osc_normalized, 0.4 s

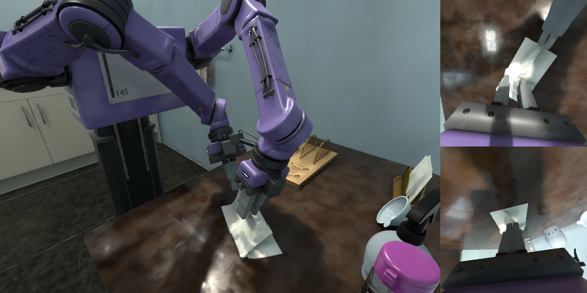R 433 76 63, 59 -17 -79, 43 89 13, 2. L 521 18 75, -22 -15 -97, 16 97 -18, 21. Base. Camera 757 -278 419, -66 60 -45, 68 73 -1

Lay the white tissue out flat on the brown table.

[0.000, 0.000, 0.000, 0.000, 0.000, 0.000, 0.99, 0.109, 0.012, -0.047, -0.185, 0.121, 0.562, 0.56, 0.000, 0.000, 0.000]
